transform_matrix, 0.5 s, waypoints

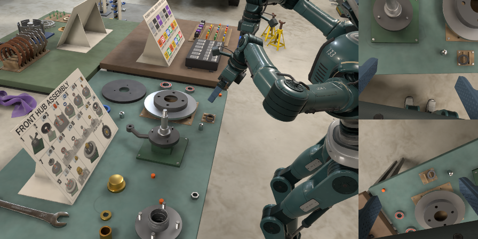R 416 -1 347, 0 0 -100, 0 100 0, 110. L 445 226 272, 41 -2 -91, -1 -100 2, 110. Base. Camera 182 1217 845, 31 -76 -57, -91 -41 6
right matrix: -1.000 0.000 0.000 0.416 0.000 1.000 0.002 -0.001 0.000 0.002 -1.000 0.347; gripper: 0.110
left matrix: 0.913 -0.013 0.407 0.445 -0.005 -1.000 -0.020 0.226 0.407 0.016 -0.913 0.272; gripper: 0.110
base: 0.000 0.000 0.000

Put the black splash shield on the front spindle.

left matrix: 0.908 -0.010 0.419 0.448 -0.014 -1.000 0.005 0.230 0.419 -0.010 -0.908 0.273
